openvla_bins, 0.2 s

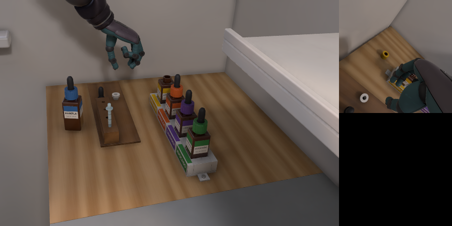R -127 -137 959, -6 85 53, 90 -17 39, 30, tips 15 25 125, 24 69 125, 6 69 125, -10 40 66, -21 39 60. Base. Camera 534, 7 -84 -53

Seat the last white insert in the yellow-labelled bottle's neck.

120 136 139 131 104 113 79 128 128 128 128 128 128 128 128 128 128 128 128 128 128 128 128 128 128
